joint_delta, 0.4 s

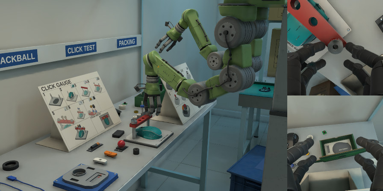R joints 22 -1 77 67 57 -128 126, 603 -352 365, 67 -6 -74, -9 -100 0, 74, tips 18 -45 146, 18 45 147, -18 45 147, -18 -45 147. L joints -19 -9 56 69 68 -157 -138, 473 62 100, 0 0 -100, 70 -71 0, 35, tips 18 25 147, 18 -25 147, -18 -25 146, -18 25 146. Torso joints 716. Base. Camera -142 1380 562, 43 -86 -25, -89 -45 1

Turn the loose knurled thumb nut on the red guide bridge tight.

R500500500500500500500501t500500500i500500500m500499500r500500500 L499493586380410605914500m500500500r500500500 B500500500
